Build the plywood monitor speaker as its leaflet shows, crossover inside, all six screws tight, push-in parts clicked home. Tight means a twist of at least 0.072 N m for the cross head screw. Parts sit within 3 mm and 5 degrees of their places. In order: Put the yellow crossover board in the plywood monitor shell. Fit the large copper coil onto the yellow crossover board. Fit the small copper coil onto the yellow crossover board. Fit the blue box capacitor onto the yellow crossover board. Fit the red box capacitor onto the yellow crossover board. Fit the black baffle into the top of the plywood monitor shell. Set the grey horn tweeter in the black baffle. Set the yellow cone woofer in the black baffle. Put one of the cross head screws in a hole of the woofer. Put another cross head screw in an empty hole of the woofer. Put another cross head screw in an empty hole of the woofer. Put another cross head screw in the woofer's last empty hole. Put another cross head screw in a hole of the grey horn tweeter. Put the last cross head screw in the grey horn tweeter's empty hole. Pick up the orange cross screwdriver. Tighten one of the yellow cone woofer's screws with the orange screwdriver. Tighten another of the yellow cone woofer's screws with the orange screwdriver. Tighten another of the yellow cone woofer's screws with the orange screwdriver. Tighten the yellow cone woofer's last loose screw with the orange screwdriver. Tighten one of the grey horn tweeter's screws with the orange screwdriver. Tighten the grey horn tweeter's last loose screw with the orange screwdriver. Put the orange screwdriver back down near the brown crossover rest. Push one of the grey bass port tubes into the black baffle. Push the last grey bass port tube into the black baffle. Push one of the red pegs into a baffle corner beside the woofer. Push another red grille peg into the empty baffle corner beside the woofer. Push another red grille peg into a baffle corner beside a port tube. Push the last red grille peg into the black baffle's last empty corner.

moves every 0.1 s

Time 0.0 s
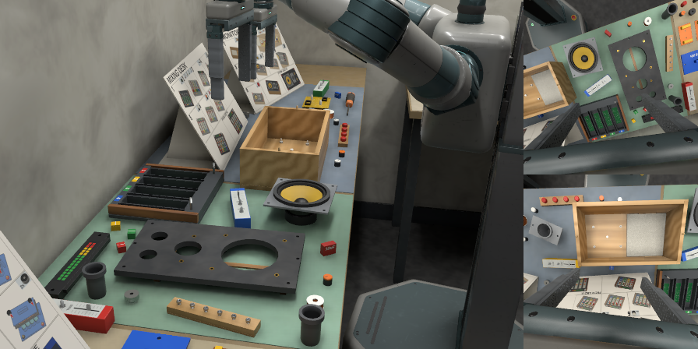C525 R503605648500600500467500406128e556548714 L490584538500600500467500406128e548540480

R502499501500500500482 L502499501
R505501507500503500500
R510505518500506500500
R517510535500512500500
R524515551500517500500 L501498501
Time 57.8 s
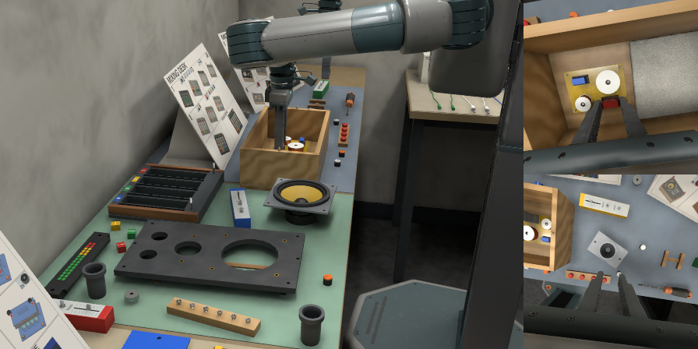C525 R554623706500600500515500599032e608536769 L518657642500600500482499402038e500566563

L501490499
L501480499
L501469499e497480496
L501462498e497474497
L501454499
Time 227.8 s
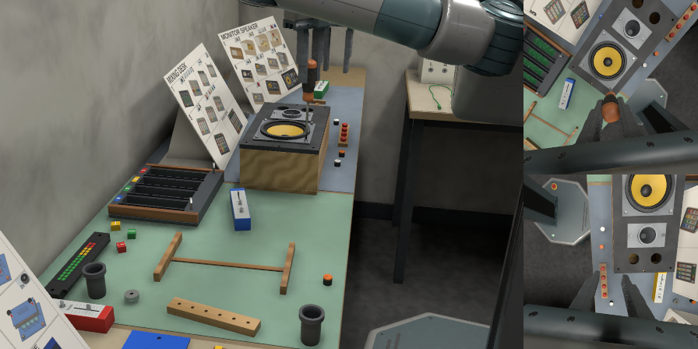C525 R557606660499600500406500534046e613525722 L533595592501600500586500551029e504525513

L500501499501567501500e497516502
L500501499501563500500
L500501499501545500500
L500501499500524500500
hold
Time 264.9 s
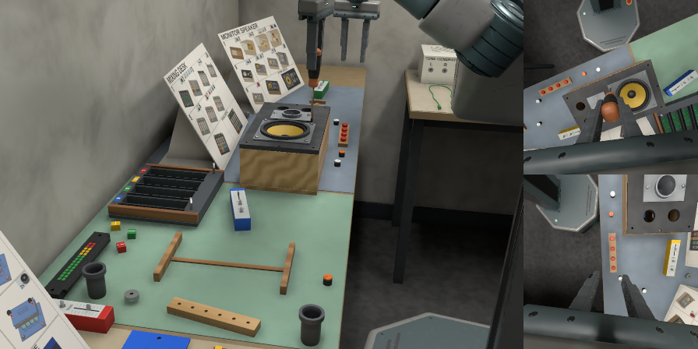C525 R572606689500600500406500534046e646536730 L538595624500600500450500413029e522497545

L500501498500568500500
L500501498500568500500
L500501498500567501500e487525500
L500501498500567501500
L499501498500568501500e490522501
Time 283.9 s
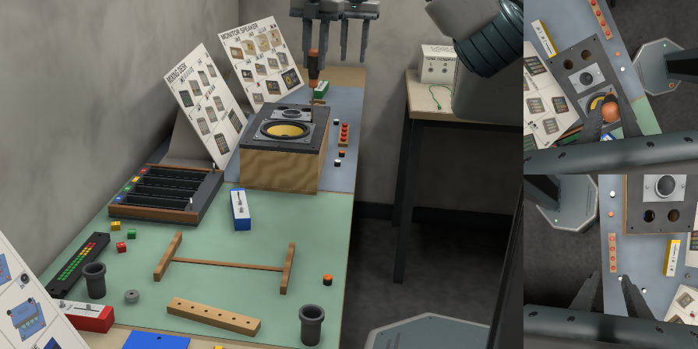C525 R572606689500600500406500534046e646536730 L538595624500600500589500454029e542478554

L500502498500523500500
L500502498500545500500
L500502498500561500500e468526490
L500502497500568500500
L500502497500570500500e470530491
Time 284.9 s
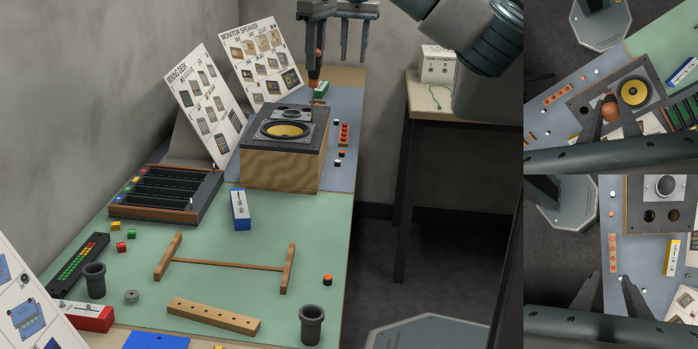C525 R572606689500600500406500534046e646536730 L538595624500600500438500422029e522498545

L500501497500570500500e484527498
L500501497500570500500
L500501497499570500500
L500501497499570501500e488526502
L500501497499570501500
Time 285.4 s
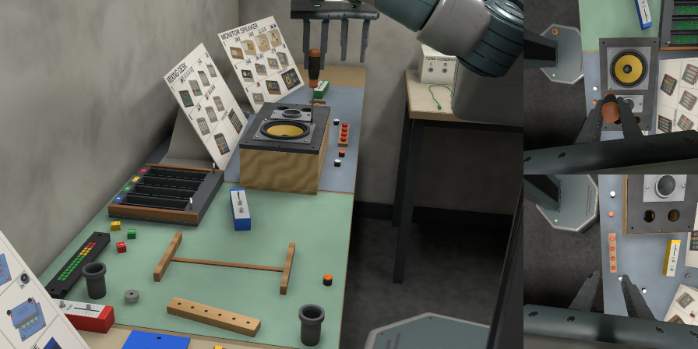C525 R572606689500600500406500534046e646536730 L538595624501600501401501514029e515509543

L500501497499570501500e491521501
L500501497500570501500
L500501497500570501500e493520502
L500501497500570501500
L500501498499570501500e495518504
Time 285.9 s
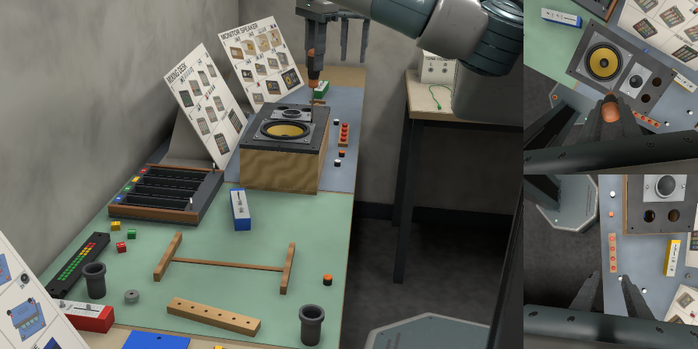C525 R572606689500600500406500534046e646536730 L538595624501600501453500588029e511518542

L500501498499570501500
L499501498500570501500e496517504
L500501498500570501500
L499501497500567501500
L500501498500548501500
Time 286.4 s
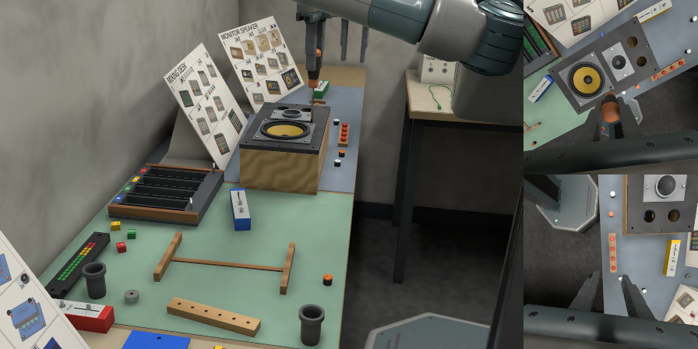C525 R572606689500600500406500534046e646536730 L538595624501600500558499582029e509525543

L500501498500526501500
hold
L500501498
hold
L500501498500501501500
L500500498500499501500
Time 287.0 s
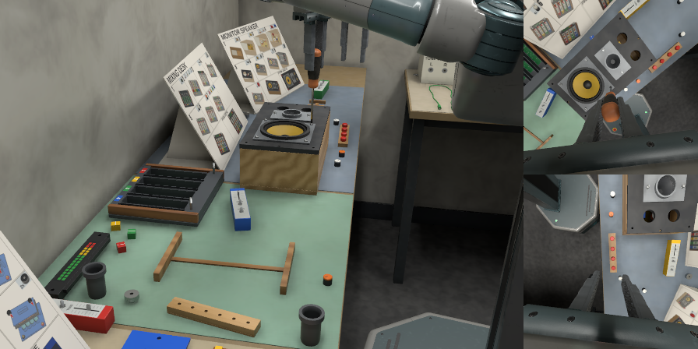C525 R572606689500600500406500534046e646536730 L538595623501600500568499573029e509527543

L500498498500495501500
L499489498500490501500e504489502
L497479499500483501500e505482500
L494476500500468501500e506477498
L492480501500452500500e506479499
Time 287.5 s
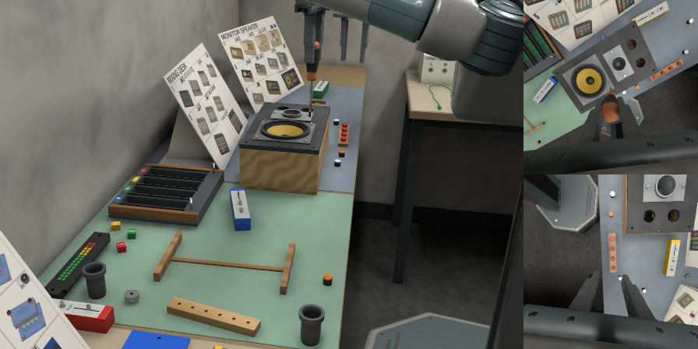C525 R572606689500600500406500534046e647536730 L537590624500600500546500589029e510522543

L488488501500439500500e506481499
L487493501500433500500e506483499
L486496501500431500500e506484499
L487498502500430500500e506485500
L487498502500430500500e506485501
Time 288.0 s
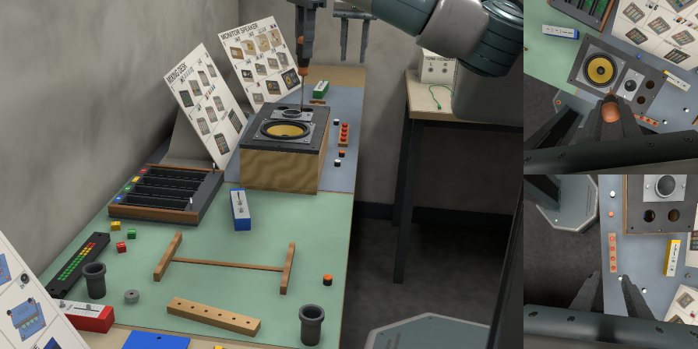C525 R572606689500600500406500534046e647536730 L531588625501600500449500586029e513514542

L487499502500429501500e507484502
L487499502500429501500e508484502
L487500501500430501500e509484503
L487499502501430500500e509485503
L487499502501430500500e509485504
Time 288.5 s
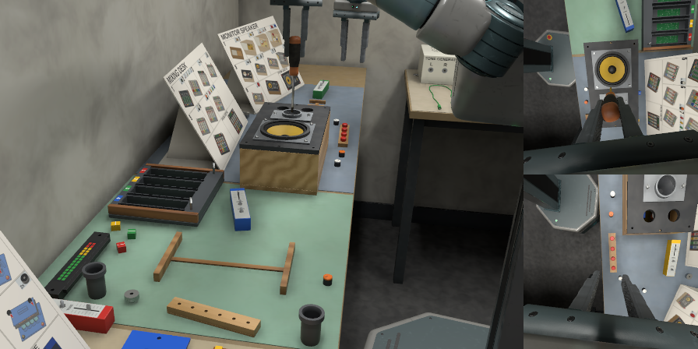C525 R572606689500600500406500534046e647536730 L525588626500600500400500498029e516506542

L487499502501429500500e510484505
L486499501500429500500e511484507
L486499501500429500500e512484508
L486499501500430500500e513485509
L487499502500430500500e514485510
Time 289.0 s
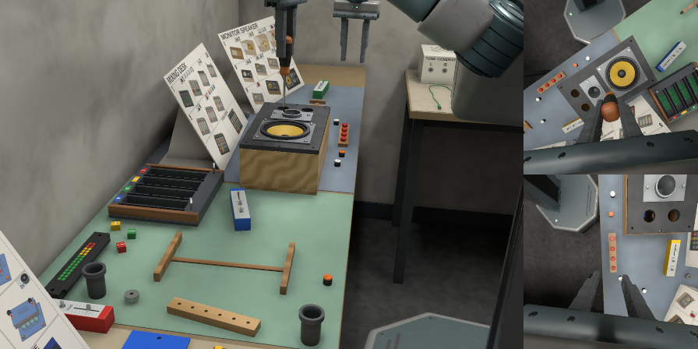C525 R572606689500600500406500534046e647536730 L519588627500600500444500417029e521499544

L487499502500430500500e514486511
L487499502501429501500e515485512
L487500502501429501500e516486513
L487500501500430501500e517487514
L487500501500430500500
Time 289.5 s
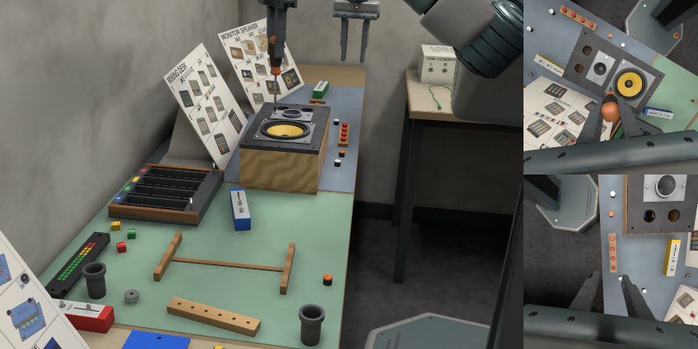C525 R572606689500600500406500534046e647536730 L513588628500600500554500416029e528492549

L487502501500433500500e502503509
L488504501501437501500e496509506
L490508501501450501500e495510506
L493509500501463501500e500505508
L497507500500479500500e501504508
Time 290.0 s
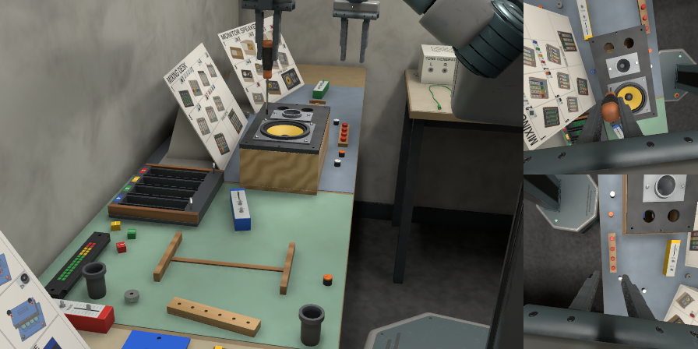C525 R572606689500600500406500534046e646536730 L508592629500600500598500479029e529492552

Le501503506
hold
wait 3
L501499498
L501500498
hold
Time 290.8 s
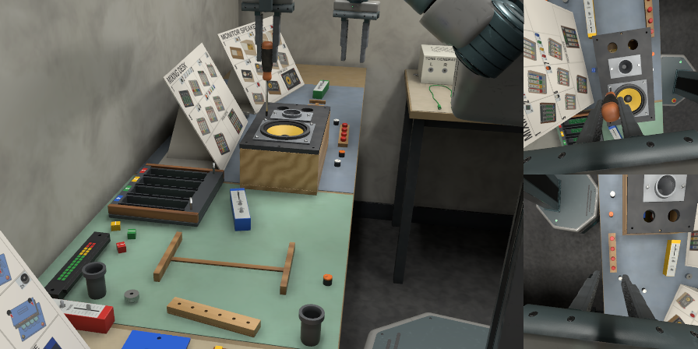C525 R572606689500600500406500534046e647536730 L508592629500600500599500483029e529492553

hold
L500499498
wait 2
L500500498
L499503498
L499506498
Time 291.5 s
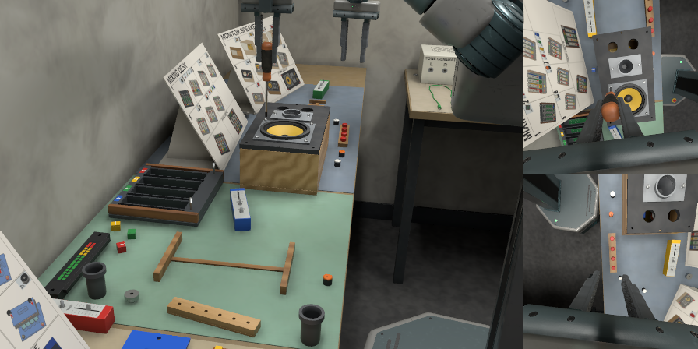C525 R572606689500600500406500534046e647536730 L508593629500600500599500483029e529493552

L499507499
L500505499
L501502498500503500500
L501501498501522500500
L501501498501543500500e487514494
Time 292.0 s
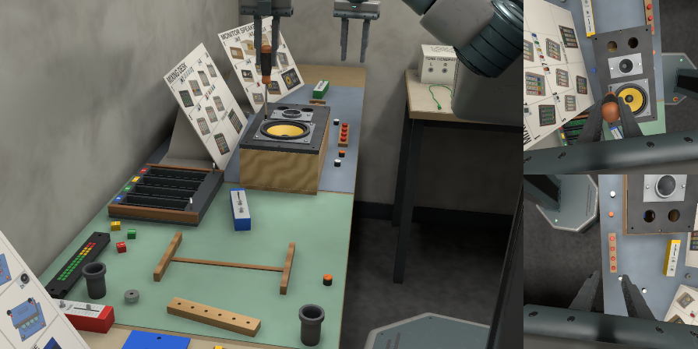C525 R573606689500600500406500534046e647536730 L507595629500600500598500481029e527494552

L500501498500560500500
L500501498500566500500
L500501498500567500500e482524493
L500501498500567499500
L500501498500568500500e486522496
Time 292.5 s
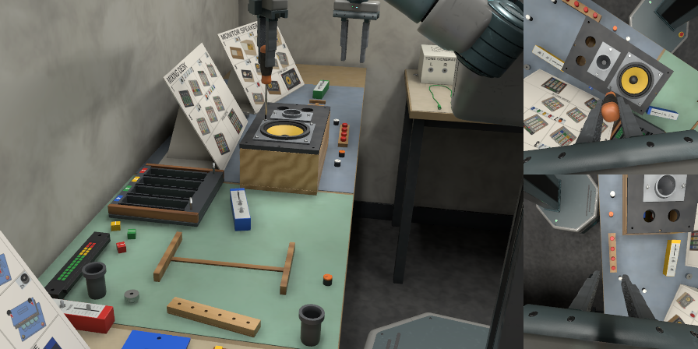C525 R572606689500600500406500534046e647536730 L507595629500600500539500408029e521502548

L500501498500568500500
L501501498500568500500e488521497
L500500498500568500500
L500500498499568500500e490521499
L500500498499567500500
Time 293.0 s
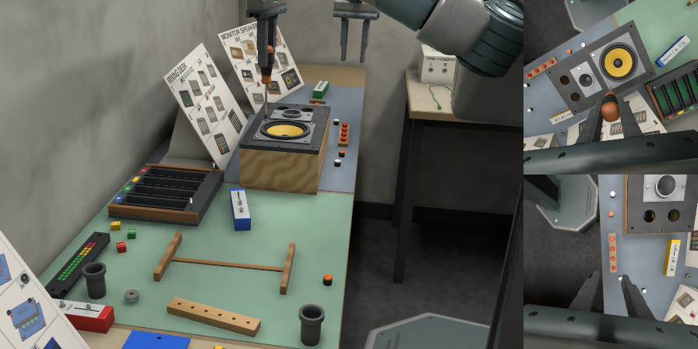C525 R572606689500600500406500534046e647536730 L507595629500600500443500418029e515510545

L500500498499567500500e492519500
L500500497500567500500
L500500497500568500500e493517499
L500500497500568501500
L500500498499568501500e496515503
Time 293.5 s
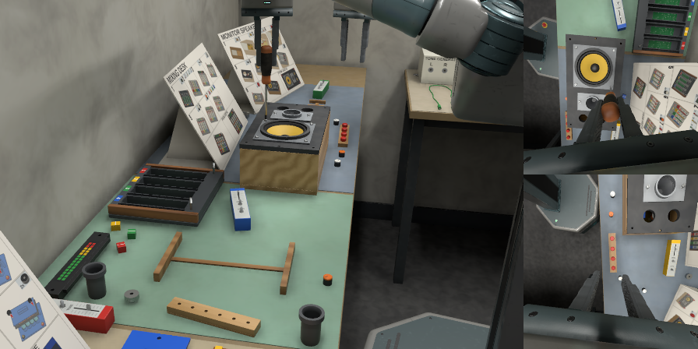C525 R572606689500600500406500534046e647536730 L507595629501600501400501505029e512518543

L500500498499567501500
L500500498499567501500e497514504
L500500498500567501500
L500500497500567501500e497513503
L500500498500567501500
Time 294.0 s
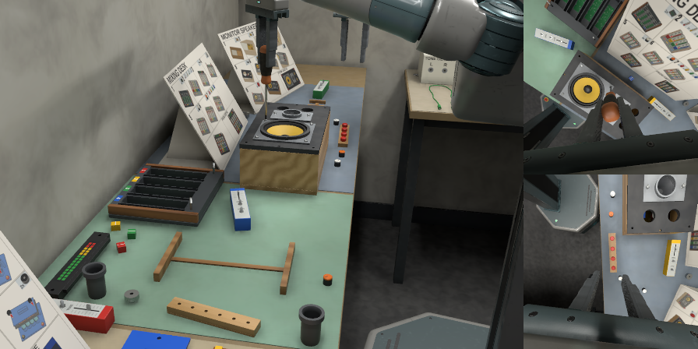C525 R572606689500600500406500534046e647536730 L507595629501600500442500582029e510524543

L500500498500567501500e498511503
L500500498500563501500
L500500498500545501500
hold
hold
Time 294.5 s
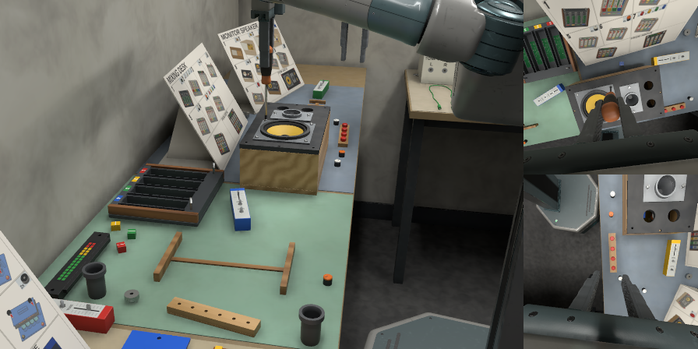C525 R572606689500600500406500534046e647536730 L507595629501600500527500596029e509528543

hold
hold
L500489498
L500479498500497501500
L500478498500478501500e506482504
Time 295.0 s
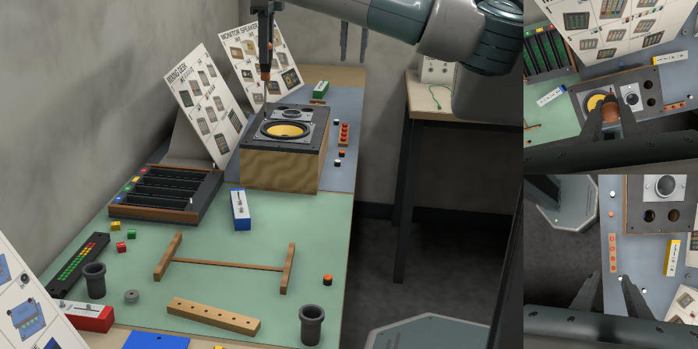C525 R572606689500600500406500534046e647536730 L507591629500600500525500597029e509526543

L502486499500456500500
L502494499500440500500
L501497499500435500500e505488504
L500499499500434500500
L500499499500434500500
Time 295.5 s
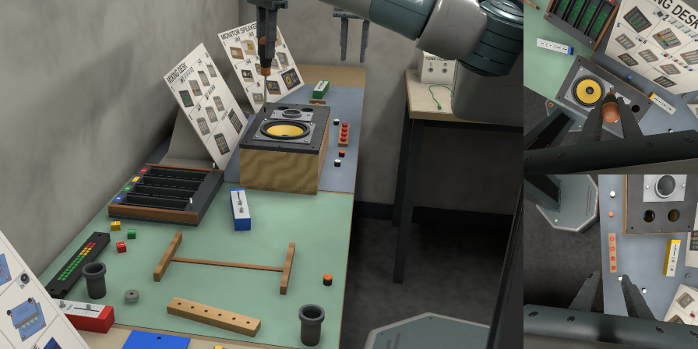C525 R572606689500600500406500534046e647536730 L507589629500600500450500586029e511520543

L501499498500433500500e505488503
L501499498500433500500
L501498498500433500500e507485504
L501498499500433500500
L501498499500433500500e508486505
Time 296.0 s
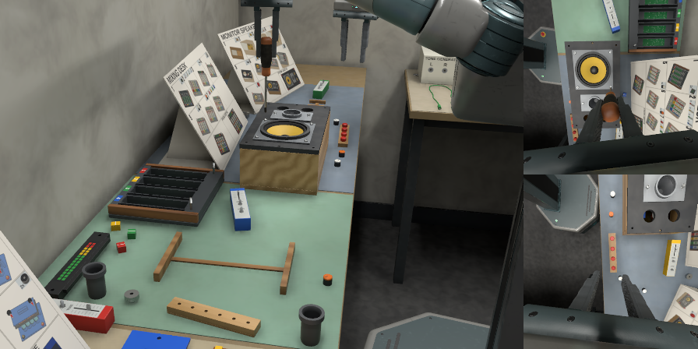C525 R572606689500600500406500534046e647536730 L507589629500600500400500504029e513514544

L501499499500433500500
L501499498500433500500e509485505
L501498498501433500500
L501498498500433500500e510484505
L501498499500433500500
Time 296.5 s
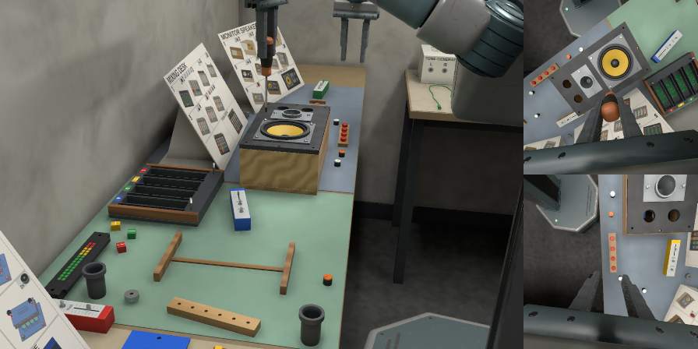C525 R572606689500600500406500534046e647536730 L507589629500600500452500412029e517507545

L501499499500433500500e512483508
L500499498500433500500
L500499498500433500500e515482508
L501499498500433500500
L501498499500433501500
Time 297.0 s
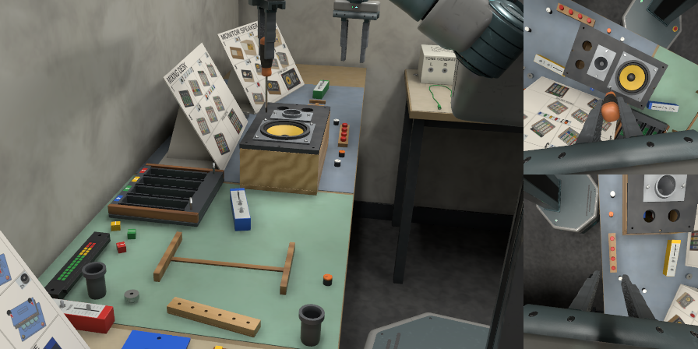C525 R572606689500600500406500534046e647536730 L507589629501600500548499412029e523499548

L501498499500433501500e517482511
L501498499500433501500
L500498498501437500500e519483513
L500499498501455500500
hold
